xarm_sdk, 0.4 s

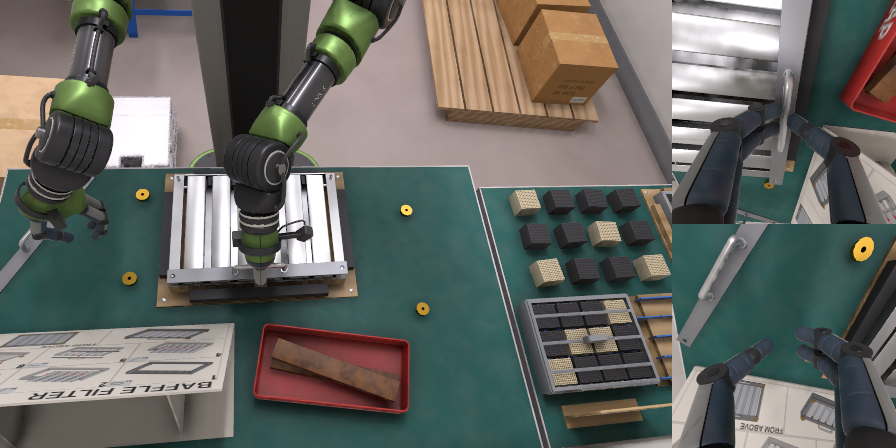R 403 -303 88, 0 1 -100, -34 94 1, 24, tips 0 -20 145, 12 21 146, -12 21 146. L 473 5 81, 0 -1 -100, 100 2 0, 4, tips 0 11 145, 12 -10 146, -12 -10 146. Base. Camera 787 3 877, -44 16 -88, 9 99 14
right.set_servo_cartesian([403.2, -302.6, 88.2, 179.5, 0.3, -160.2])
right.set_gripper_position(159)
right.move_thumb(0.0, -20.0, 144.6)
right.move_index(11.5, 20.5, 145.9)
right.move_middle(-11.5, 20.8, 146.0)
left.set_servo_cartesian([472.8, 5.1, 80.9, -179.9, 0.5, 91.2])
left.set_gripper_position(26)
left.move_thumb(0.0, 10.8, 144.7)
left.move_index(11.5, -9.8, 146.4)
left.move_middle(-11.5, -10.3, 146.3)
base.move(0.0, 0.0, 0.0)

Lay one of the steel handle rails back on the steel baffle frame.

right.set_servo_cartesian([358.4, -396.8, 72.9, 179.8, -0.4, -204.9])
right.set_gripper_position(138)
right.move_thumb(0.0, -21.4, 145.1)
right.move_index(11.5, 20.1, 146.2)
right.move_middle(-11.5, 20.2, 146.1)
left.set_servo_cartesian([474.1, 4.5, 69.5, -179.9, 0.5, 91.2])
left.set_gripper_position(0)
left.move_thumb(0.0, 1.7, 141.1)
left.move_index(11.5, -1.9, 142.9)
left.move_middle(-11.5, -1.3, 142.3)
base.move(0.1, 0.0, 0.0)
